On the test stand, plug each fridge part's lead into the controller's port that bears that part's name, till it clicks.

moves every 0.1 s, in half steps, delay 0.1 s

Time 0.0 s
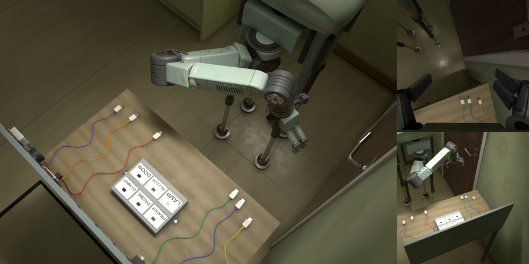C564 R574759374529596494551479416120e481735415

hold
R496496498500504500500
R490490495498510498500
R481482491498520498500
R471474486498532498500
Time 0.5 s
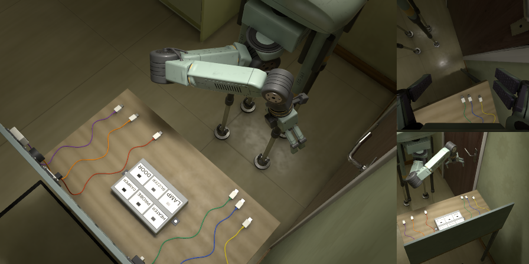C564 R572758374529595491546478414120e480735417

R463468485496536496500
R459464485496538496500
R457466485496538496500
R457466485496538496500
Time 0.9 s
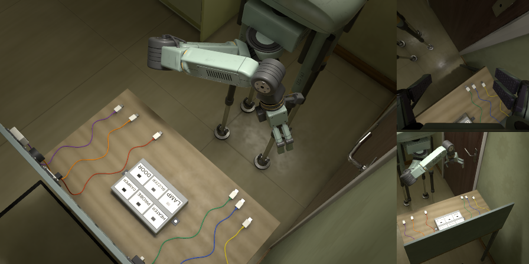C564 R564750370528594481520475405120e478731426

R457466487496538496500
R457466489496538496500
R457466489494538494500
R457466491494536494500
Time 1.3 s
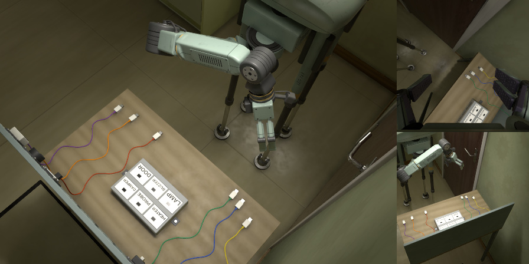C564 R554743368524592470491471405120e478727437

R455466493494538494500
R455466493494538494500
R456468495494536494500
R456466495493536492500
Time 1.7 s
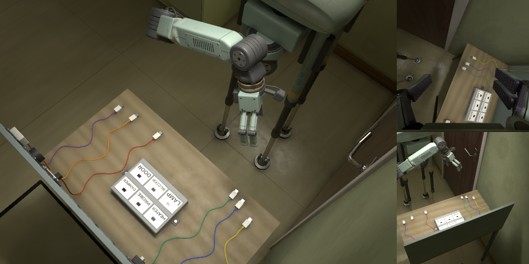C564 R545735366518590459463468413120e478724447

R456468497493536492500
R456468499494536494500
R456468499494536494500e504494528
R454468502491536493500e497508514
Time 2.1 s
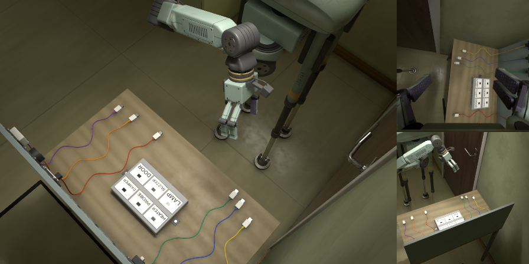C564 R535728366510587451439466428120e479721456

R454470504491536493500e500504520
R454468504491536493500
R454466506491536493500
R456468505491534493500
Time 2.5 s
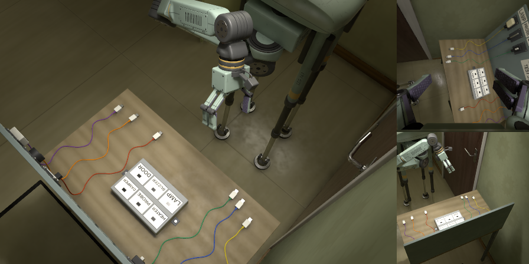C564 R524721367501583444420467450120e480721461

R456470507489534493500
R455470510489534493500
R455468512489534493500
R457470511487534493500
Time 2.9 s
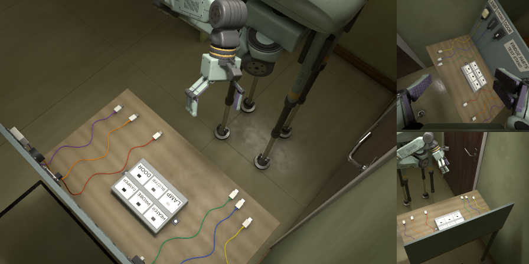C564 R514714369490579439408469475120e483718469

R457470511487534491500
R455470514487534491500e501504512
R455470514487534493500e496508502
R457470513487534493500e505500514
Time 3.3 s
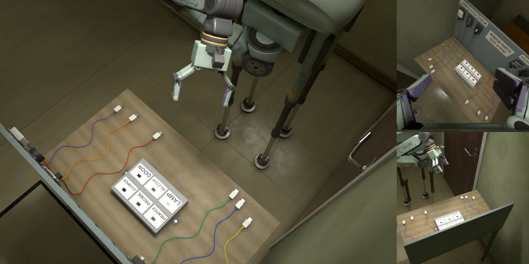C564 R505707371479573435403475502120e485717475

R457470517485534493500e514492525
R457470519485532493500e508498519
R457470519485532493500e498504506
R457472519485532493500e498504504
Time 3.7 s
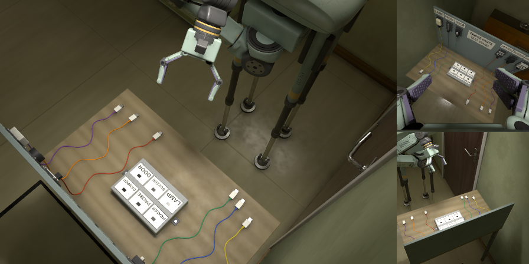C564 R495700375467568434406482529120e486717478

R460472521484532495500e500504506
R460470523484532495500e503502510
R462472521483530493500e502500506
R466476521484530495500e502500506
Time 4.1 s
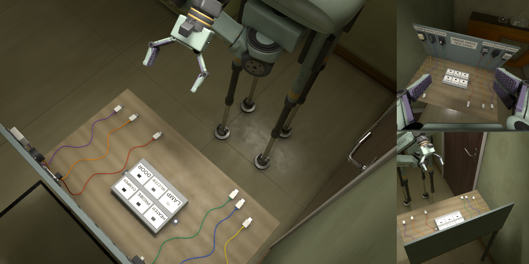C564 R486694380455562436415492552120e486718479

R471480516486526497500e502500504
R483486511490518497500e498502498
R492494505494510498500e496502494
hold
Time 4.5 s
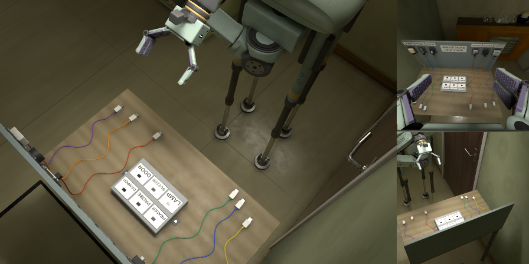C564 R481690383446558438425500566120e486718480

R500500500
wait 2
R500506500e500504500
R500518500e500518500
R500534500e500534500
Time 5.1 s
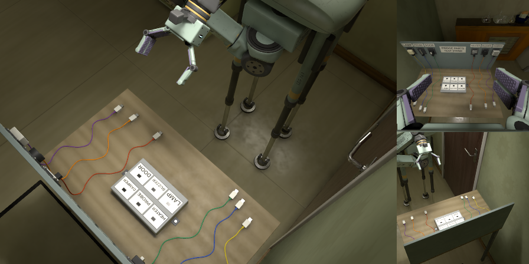C564 R481691383445557439425500566120e486719479

R500548500e500544502
R500550500e498546502
R500544500e498542500
R500538500e500538498
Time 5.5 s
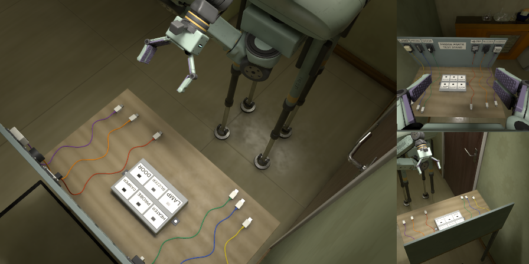C564 R481700383445557439425500567120e486728480

R500532500e502534498
R500522500e504528496
hold
hold
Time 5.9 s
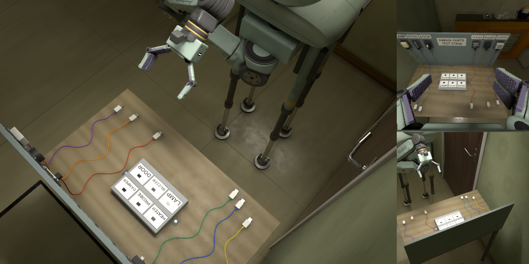C564 R481707383446557439425500566120e486735479

hold
hold
hold
R490512507506500496488
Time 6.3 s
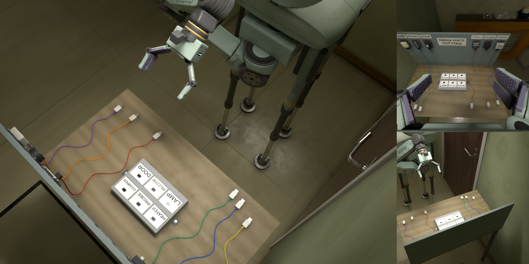C564 R481707383446557439425500566120e486735479

R477526514511500491476
R458544525517500485500
R445562534522500478469
R437572539526500476500e498520522
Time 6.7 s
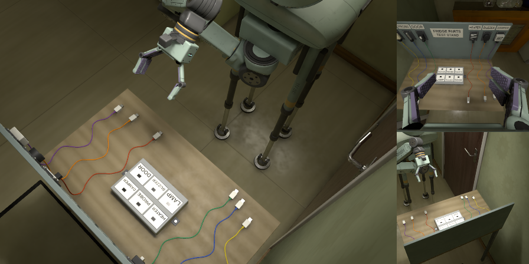C564 R474714387451567445425500566103e485738480

R435576539528500476473e506510528
R437574539526500478500e504510520
R437576539526502478479e510500519
R437578537526502476500e505502512
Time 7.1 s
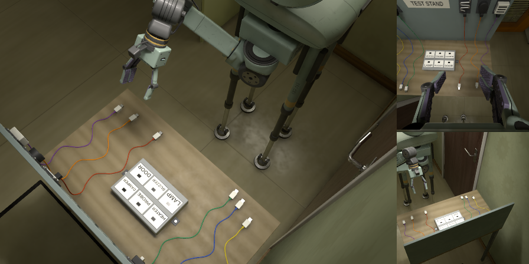C564 R460731396465585460425500566070e485742485

R441576537526500478480
R441582535526500478500e494506494
R442584533526502478482e497496492
R445584534526502478500e491504483
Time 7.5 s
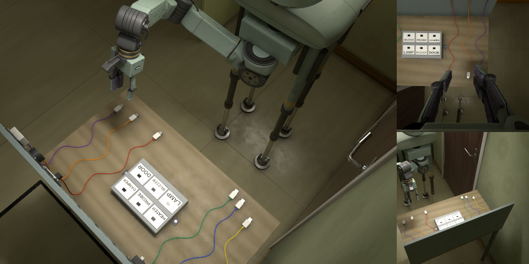C564 R447749404481596478426501567046e485743486

R446584530526500478500e482514473
R448590528526500478500e486504471
R452592528526500478500e485506467
R456594526526500478500e483508459
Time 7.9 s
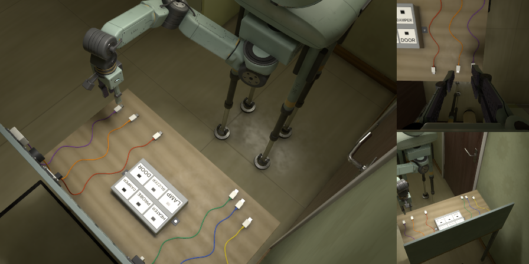C564 R435768410499600498426501567036e482744481

R459598519526500478500e478512452
R469592514526500478500e476524448
R479584510525500480500e478528446
R488564503519500486500e487516457
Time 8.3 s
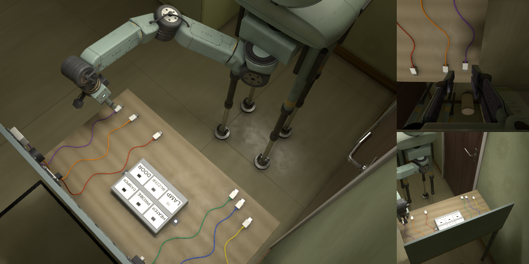C564 R427789415517597518426501567036e477748471

R496536498511500491500e494502468
R498516500506500496500
hold
hold
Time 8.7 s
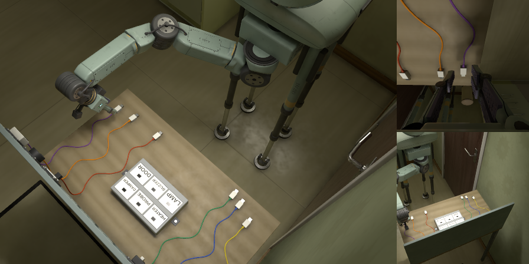C564 R426796415524594525426500567036e475750463

hold
R504518504500502502494
R507536510
R509542513
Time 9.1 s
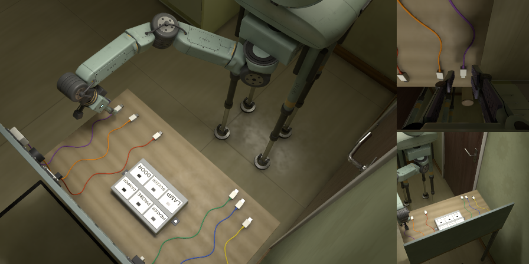C564 R427799416523594525426500568036e475750464

R509538511
R507528508
R504518504
R502508502
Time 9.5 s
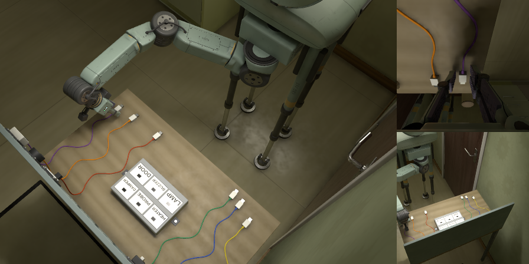C564 R428806418523594525426500568030e475753469

hold
hold
R500500500500502500470
hold
R500502500500500500500
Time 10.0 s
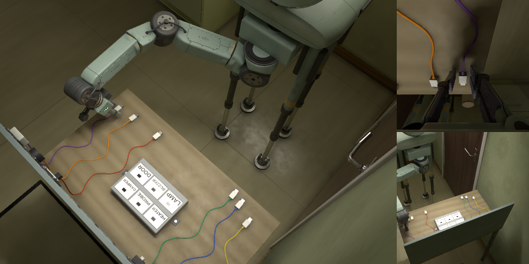C564 R428807418523594525427500568029e475754469

hold
R500500500
hold
hold
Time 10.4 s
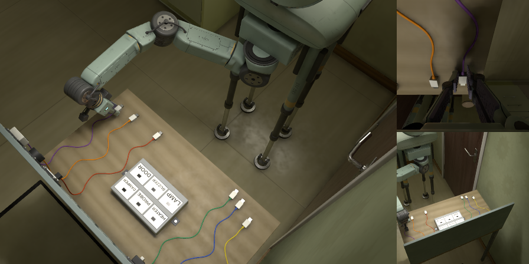C564 R428807418523594525427500568017e475754470

hold
hold
hold
R500488498498500502500
R502474496494500504500
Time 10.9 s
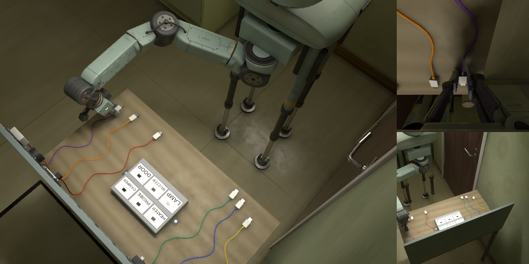C564 R428807418523594525427500568017e475754470

R509456489489500511500
R517444481481500518500
R522440468476500522500
R525448458474500522500
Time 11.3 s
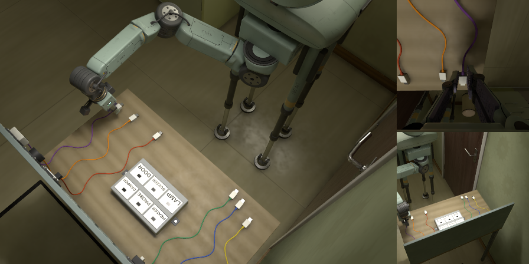C564 R431797415512598515427499568017e478749475

R530456448474500522500
R532464443472500524500
R532472441472500524500e513502533
R531476439472498522500e502524528
